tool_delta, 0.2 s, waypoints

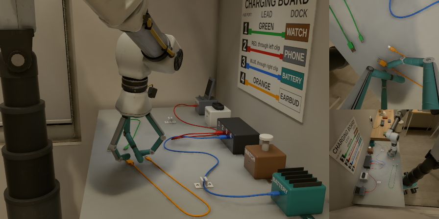R -86 357 779, -8 98 15, 49 17 -85, 42, tips 0 53 154, 13 8 167, -12 7 168. Base. Camera 362, 0 27 96, 100 0 0

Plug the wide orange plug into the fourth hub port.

R500503519499500500499t500500500i500500500m500500500 B500500500
